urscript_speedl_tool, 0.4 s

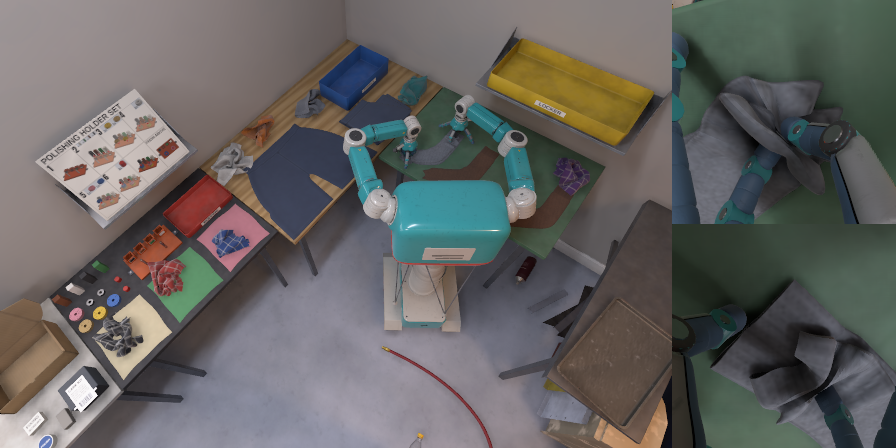R 494 1535 1263, 0 100 0, -64 1 -77, 65, tips 0 -39 123, 96 0 108, 0 39 123, -93 0 111. L 238 1535 1155, -1 100 0, -99 -1 15, 2, tips 0 7 124, 75 0 122, 0 -9 122, -83 0 119. Base. Camera 2350, -7 89 45, 100 8 0

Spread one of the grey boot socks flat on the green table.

speedl(in_tool([0.000, 0.000, 0.000, 0.00, 0.00, 0.00]), a=5) # right
rq_move(120) # right
set_thumb([0.000, 0.000, 0.000]) # right
set_index([0.000, 0.000, 0.000]) # right
set_middle([0.000, 0.000, 0.000]) # right
set_ring([0.000, 0.000, 0.000]) # right
speedl(in_tool([0.003, -0.008, -0.029, 0.00, 0.00, 0.00]), a=5) # left
rq_move(255) # left
set_thumb([0.000, 0.000, 0.000]) # left
set_index([0.000, 0.000, 0.000]) # left
set_middle([0.000, 0.000, 0.000]) # left
set_ring([0.000, 0.000, 0.000]) # left
set_base([0.000, 0.000, 0.000])
